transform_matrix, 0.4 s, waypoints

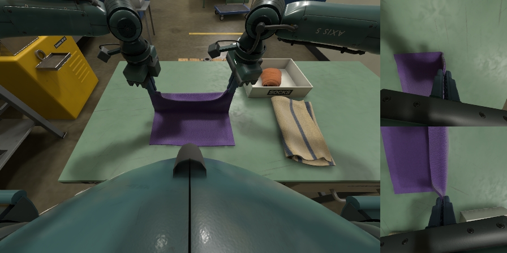R 478 -135 958, 19 5 -98, 96 22 19, 3. L 477 125 953, 17 -3 -98, 96 -23 17, 4. Base. Head 0 54. Camera 102 0 1266, 58 0 -81, 0 -100 0
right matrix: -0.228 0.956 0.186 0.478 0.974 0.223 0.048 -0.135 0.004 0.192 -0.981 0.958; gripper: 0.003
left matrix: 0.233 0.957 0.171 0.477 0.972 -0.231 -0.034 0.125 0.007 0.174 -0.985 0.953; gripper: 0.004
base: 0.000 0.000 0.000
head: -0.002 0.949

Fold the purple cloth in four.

right matrix: -0.422 0.905 -0.056 0.408 0.906 0.421 -0.033 -0.135 -0.006 -0.065 -0.998 0.908; gripper: 0.000
left matrix: 0.436 0.898 -0.064 0.407 0.900 -0.434 0.045 0.115 0.012 -0.077 -0.997 0.913; gripper: 0.000
